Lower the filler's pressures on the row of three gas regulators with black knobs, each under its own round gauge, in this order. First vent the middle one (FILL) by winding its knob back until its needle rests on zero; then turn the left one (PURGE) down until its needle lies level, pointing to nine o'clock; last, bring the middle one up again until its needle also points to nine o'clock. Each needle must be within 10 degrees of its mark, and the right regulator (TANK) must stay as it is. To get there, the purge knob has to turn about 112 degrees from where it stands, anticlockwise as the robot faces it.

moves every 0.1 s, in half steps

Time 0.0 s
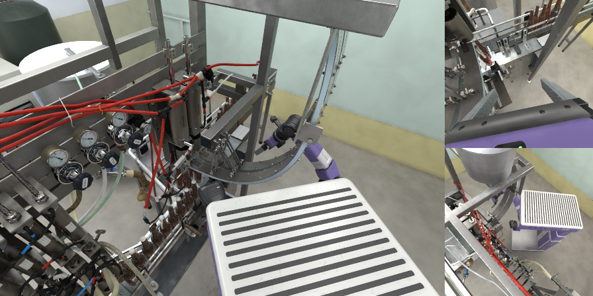C546 R557706455474587542572489568110e626704392

R500498498500500500472
R504498506e504492492
R510498516e508482484
R516506520498502504500e514484476
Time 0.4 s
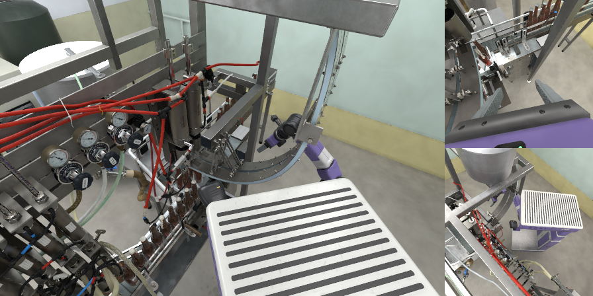C546 R558706457474587541573490568082e627702390

R522522516492504512500e520500472
R528544506486508520500e526530474
R532562494478512530500
R530576474470514538500
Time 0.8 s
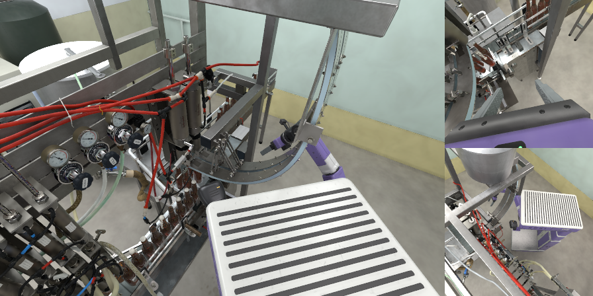C546 R565718458460586532577513562082e632709384

R526586454464516542500
R510582432458516542500
R494572410454514540500
R478558390450510536500
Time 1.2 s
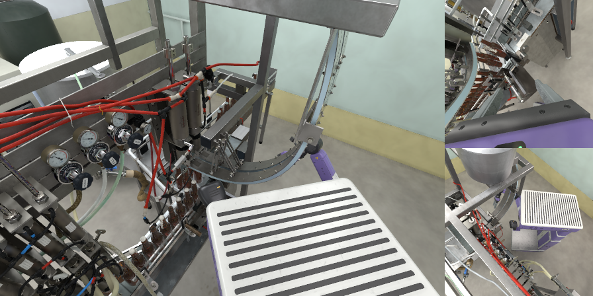C546 R566736441436576511573555542082e639732374

R468544378446506532500
R460532374442502524500
R456518372440496516500
R454506374438490510500
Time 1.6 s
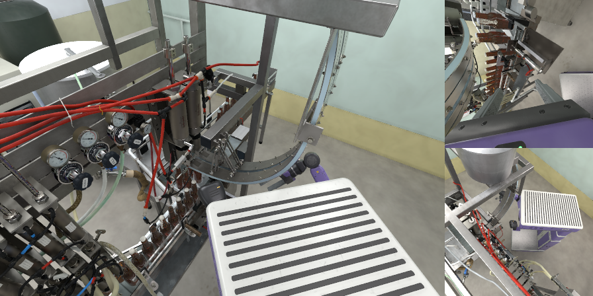C546 R557742414424562481561578511082e641746364

R456500378438486506500
R460492382438482502500
R464486386440478498500
R468482392440474496500
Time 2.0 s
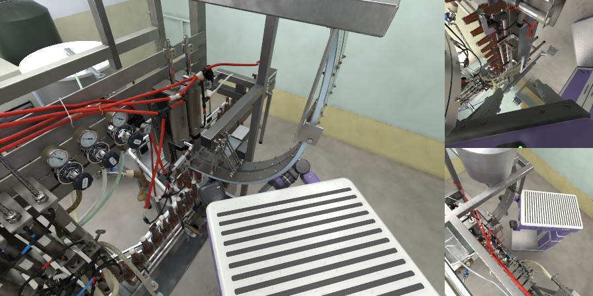C546 R548741388428544446561577482082e641748362

R470476398442472494500
R474474410448472494500
R478476426456474494500
R484480444466480494500
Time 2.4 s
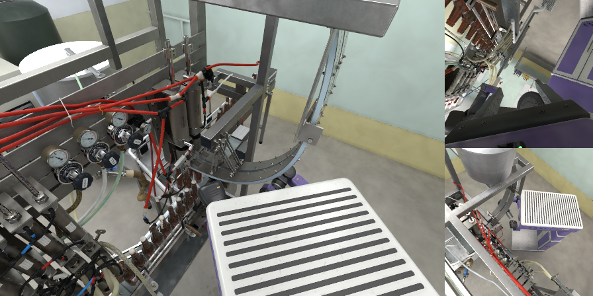C546 R543736370443521421569565468082e639749366

R490484462476486496500
R494490478486492498500
hold
hold
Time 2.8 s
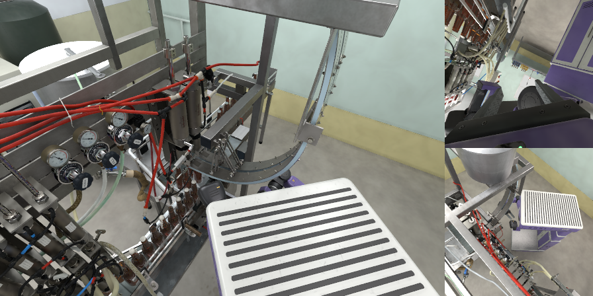C546 R542734366447515416571561466082e638750368

hold
hold
hold
R498496498
